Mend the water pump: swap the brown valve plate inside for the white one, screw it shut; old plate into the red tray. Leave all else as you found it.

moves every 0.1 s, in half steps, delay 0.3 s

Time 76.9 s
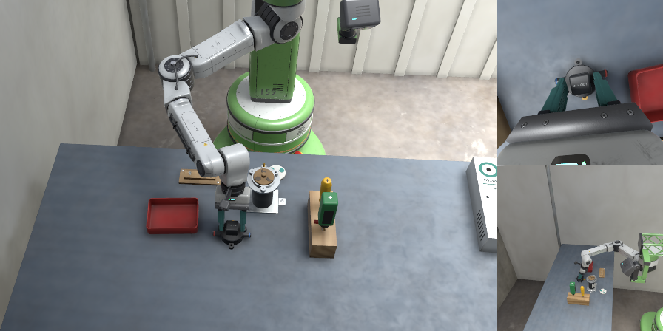C552 R491861472499594466400500504050e449796562

R525410534499502498500
R536418551
R543428562498502501500
R552444571
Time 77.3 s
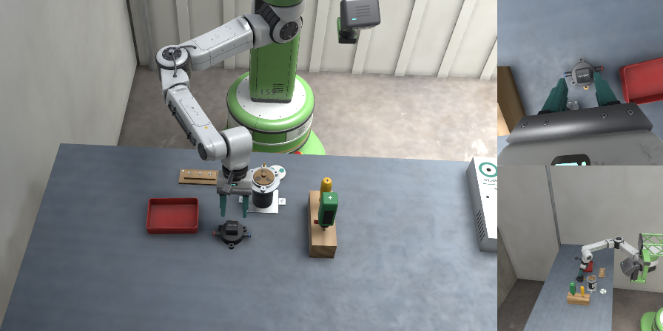C552 R493844475499594466400500504050e448787563

R555458576500502500500
R555476576
R553490573500502500500
R541512559
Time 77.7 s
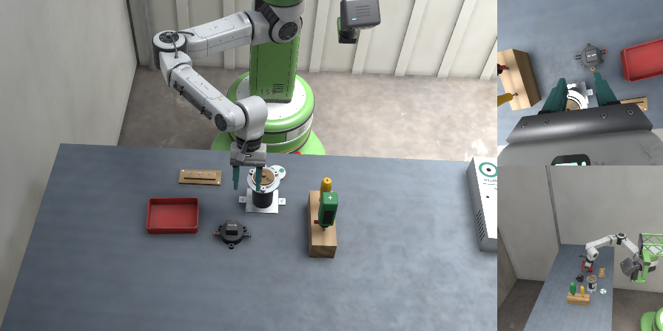C552 R503831489498593464400500506050e446777567

R528528539
R515538519
R507540507
R501532502
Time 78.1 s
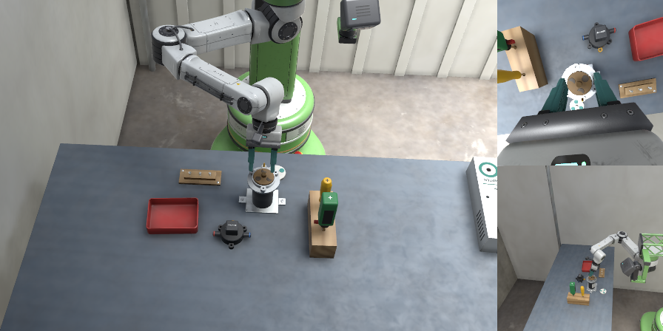C552 R513830502497593464400500507050e445773569

R498524501
R500512500
R500504500
hold
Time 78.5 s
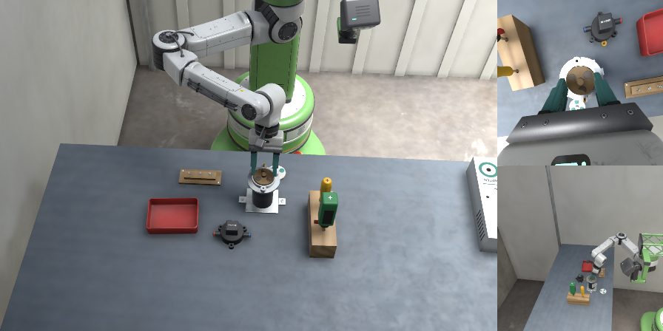C552 R514837504497593464400500507050e445777568

hold
R500500500500500500460
R500500500500500500460
R500500500500500500460
R500498500500500500460
R501498502500500500462
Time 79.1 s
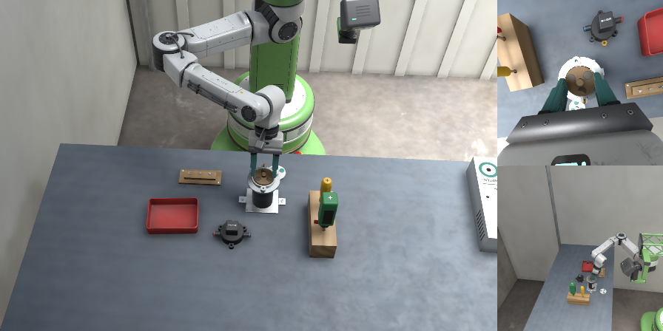C552 R514839504497593464400500507050e445778568

hold
hold
hold
hold
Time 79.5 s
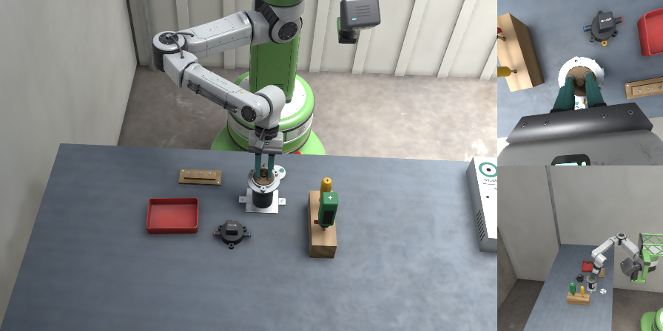C552 R514839504497593464400500507020e445778568

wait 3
R500482500
R497464499
R485452495500502500500
R468450492500504500500
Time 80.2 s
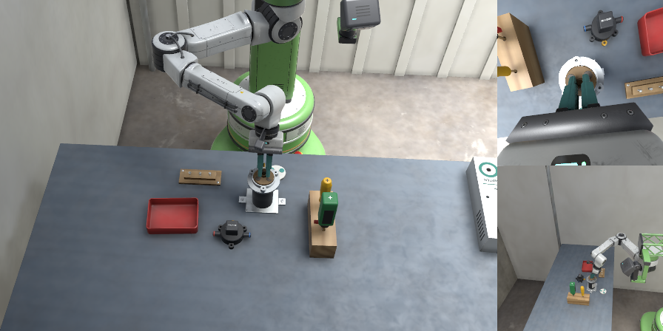C552 R514839504497593464400500507012e445778568

R442462485500504500500
R417478480500504500500
R403496475500506500500
R399508473
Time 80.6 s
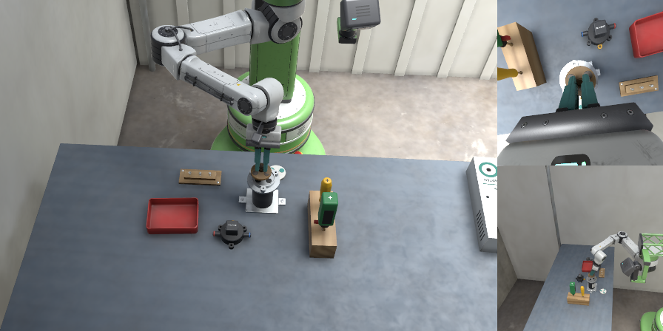C552 R511830503497593464400500509012e444774571

R399518473498504501500
R400524475498506501500
R403530475500506500500
R403534475500506500500
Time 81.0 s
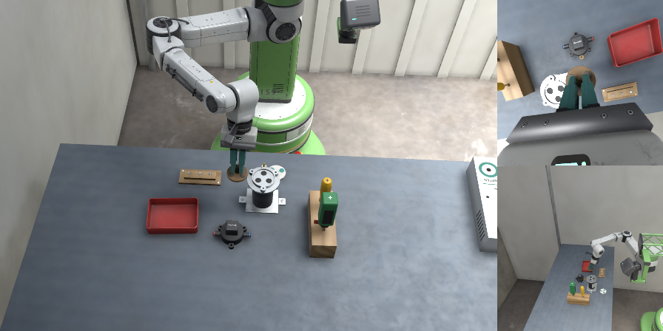C552 R492828498496594465401500512012e440775581

R405540476498506501500
R408544477498506501500
R413550476500504500500
R419556479500504500500
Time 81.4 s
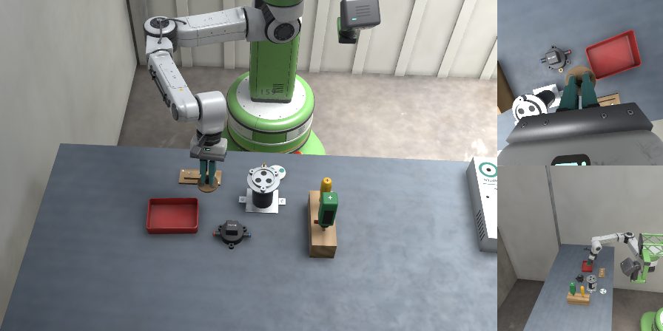C552 R471834493495594465401500515012e437781587

R437562484498506501500
R457560490e503542498
R477548494e503534498
R492534498500502500500e503524498
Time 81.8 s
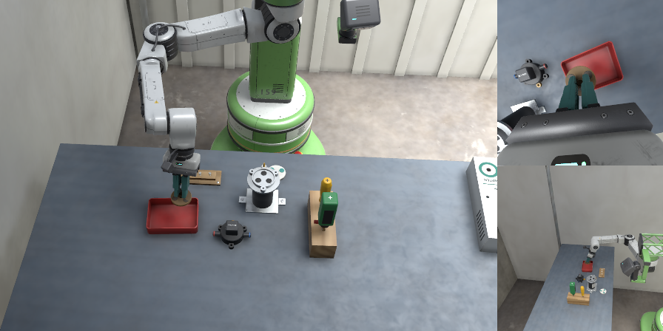C552 R452845488494594465402500519012e437788589

R498518501
hold
hold
hold
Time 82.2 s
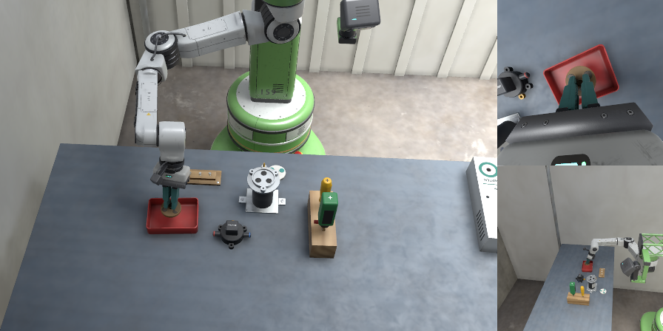C552 R446856487493593465402500521012e437795589

R502516499
R502534499
R502544499
R500540500
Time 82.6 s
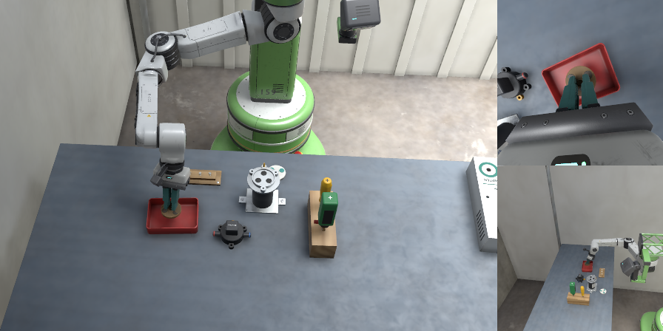C552 R446857487492593465402500521012e437796589

R500532500
R500522500
R501510502
hold
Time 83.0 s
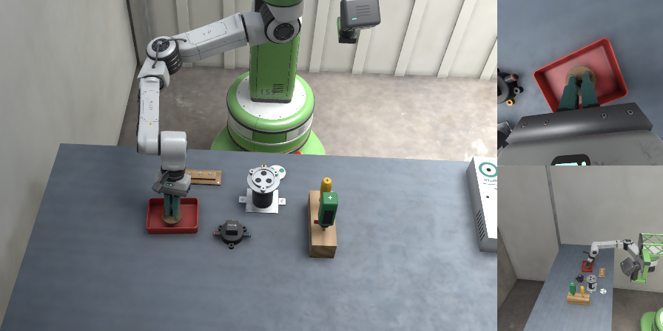C552 R446865487492593465402500521012e438800588

hold
R500500500
hold
R500500500500500500530
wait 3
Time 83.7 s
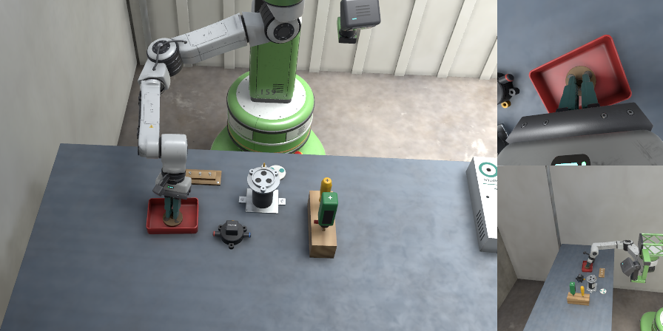C552 R446868487492593465402500521012e438802588

hold
hold
hold
hold
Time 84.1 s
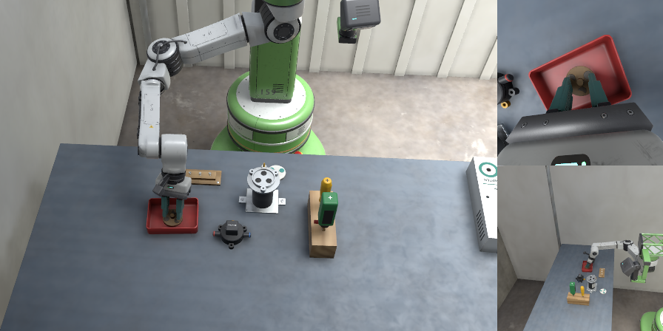C552 R446868487492593465402500521037e438802588

R501488502500498500500
R501470502
R506448513500494500500
R516432532500486500500
R529428555500482500500
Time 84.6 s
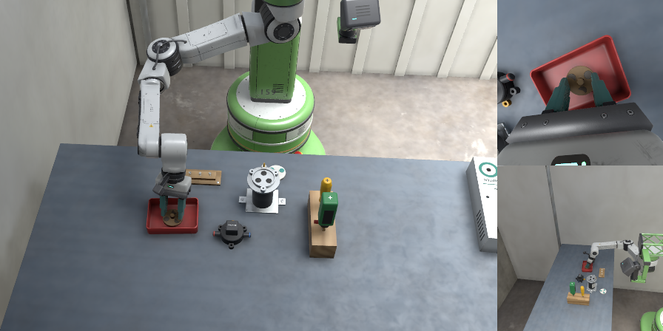C552 R446866487493593465402500521042e438801588

R543436572502478499500
R559450583503478501500
R570460585502478499500
R578470583502476499500
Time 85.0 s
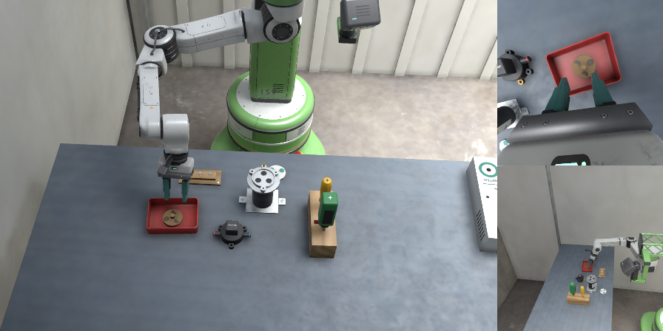C552 R450854493495593464401500513042e436794595

R585480578502476499500
R593486573503478501500
R599490567502478499500
R603496559502476499500
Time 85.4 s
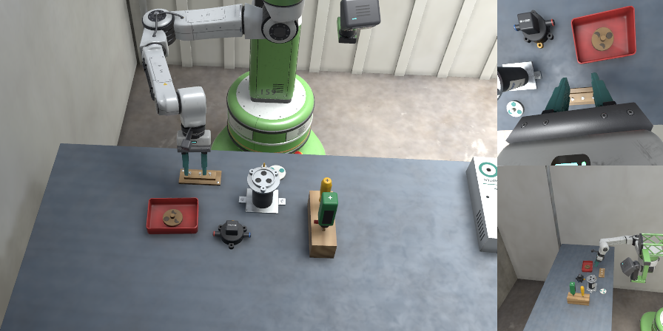C552 R466845512502594465400500494042e433789608

R607502550502476499500
R612508539503478501500e503508450
R615514532502478499500
R614520524502476499500
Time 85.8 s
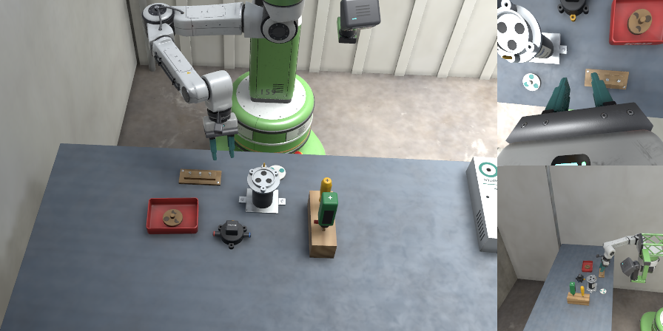C552 R486843525507594466402499478042e433787612

R613526515502476499500
R601534505503478501500
R584542500502482499500
R558544498500486500500
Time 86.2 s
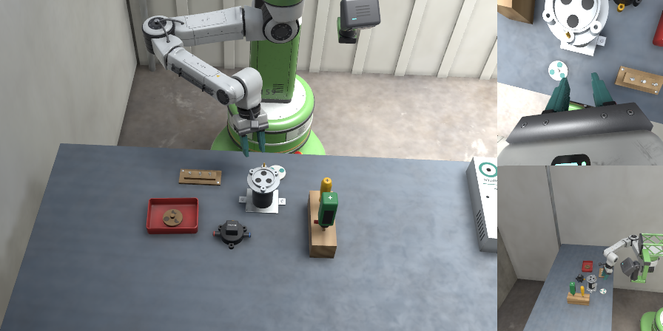C552 R510847531512594469408500462042e434789599

R529540497500492500500
R509528499500496500500
R500512500
hold
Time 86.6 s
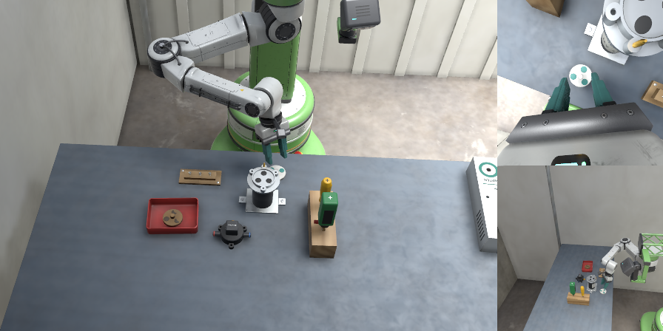C552 R526855531516595471413500451042e440795581

R500500500
hold
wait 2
R499514498
R498528497
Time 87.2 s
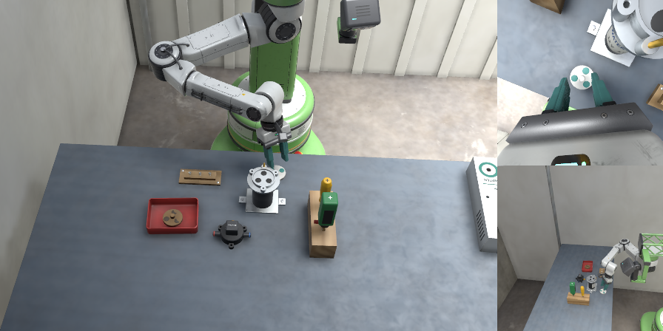C552 R526858531516595472413500450042e441797580

R499538498
R500538500
R500532500
R500524500
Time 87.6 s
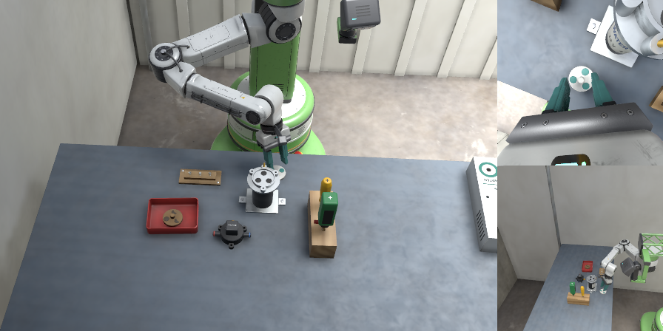C552 R526862531516595472413500450042e441799580

hold
hold
hold
R500500500500500500460
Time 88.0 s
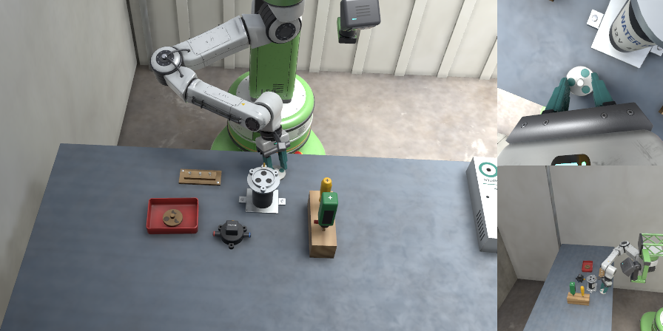C552 R526869531516595472413500450042e441803581

R500500500500500500460
R500500500500500500460
hold
hold
R500500500500500500466
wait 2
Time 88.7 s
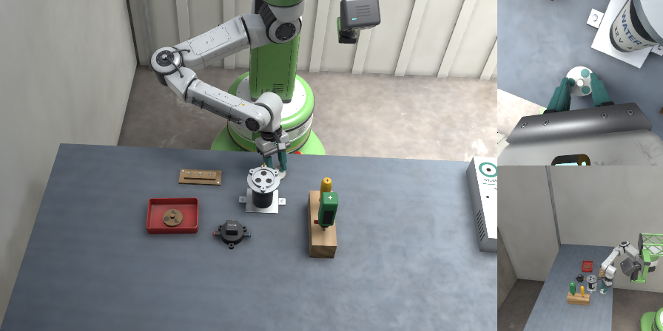C552 R526869531516595472413500450034e441804581

hold
hold
hold
hold
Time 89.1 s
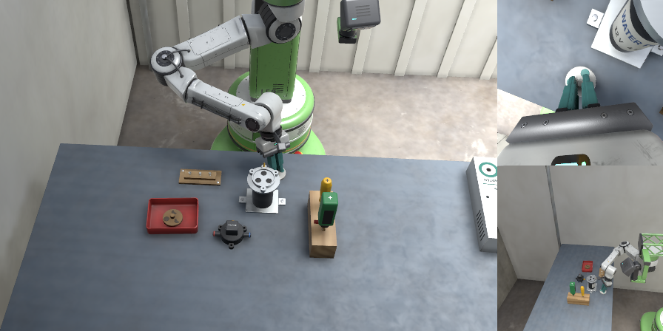C552 R526869531516595472413500450012e441804581

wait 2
R500480500500502500500
R500456500500506500500
R499430498500518500500
R497412495500528500500
R493400490500536500500
R491394487500538500500
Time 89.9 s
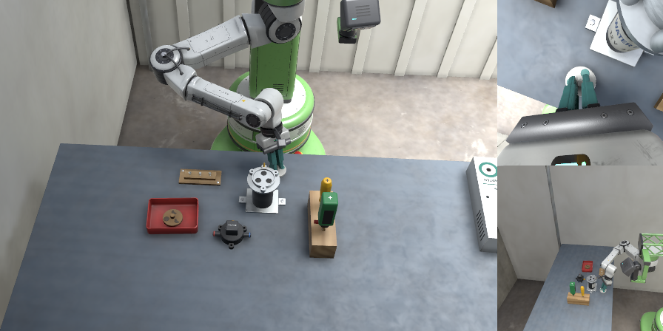C552 R526863531515595471412500453012e441802580

R490390481500540500500
R487392473500540500500
R484396460500540500500
R480402451500540500500
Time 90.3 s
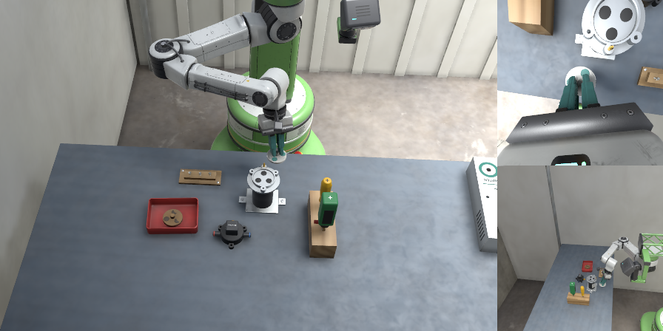C552 R524841529508595468403500477012e442791575

R475420440500538500500
R472446432500536500500
R470488429500534500500
R474526435499532503500
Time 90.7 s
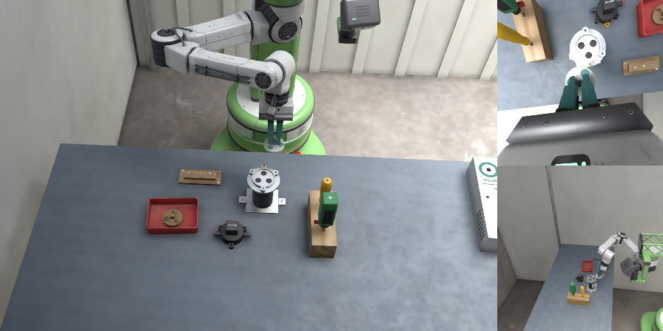C552 R521820520498595468400500506012e445776569

R480558455498530501500
R488572474498528501500
R493564490500520500500
R499544496500512500500
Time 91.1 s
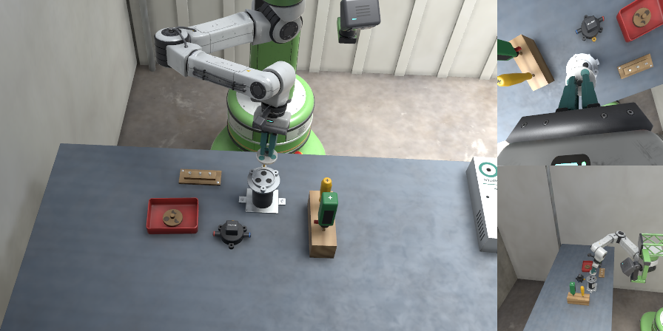C552 R515820506490595470405500531012e448771564

R500522500
hold
hold
hold
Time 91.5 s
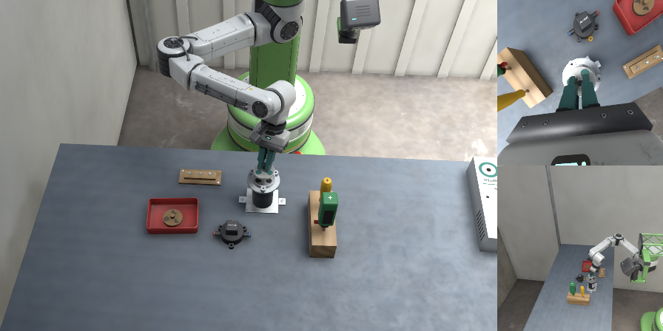C552 R514832504486595471410500543012e450777561

hold
R500512500
R500526500
R501528502
R499522503500502500500
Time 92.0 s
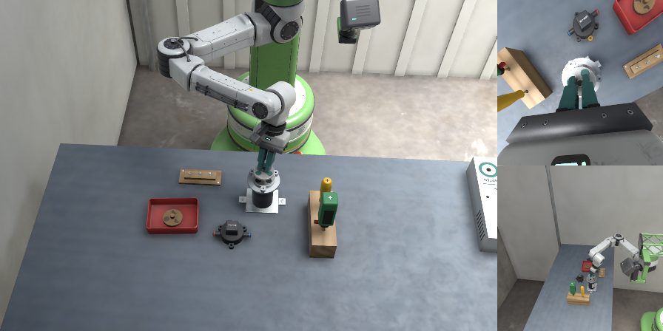C552 R514832504486595471410500543012e450778561

R498516501
R500512500
R500506500
R500502500
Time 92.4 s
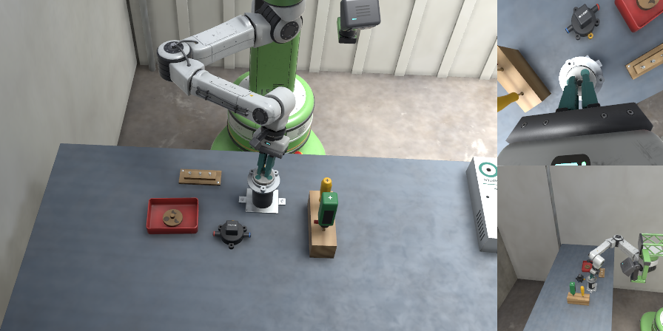C552 R514838504486595471410500543012e450781561

hold
hold
R500500500
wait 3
R500500500500500500540
R500500500500500500540
R500500500500500500540
R500500500500500500540
R500500500500500500540
R500498500500500500538
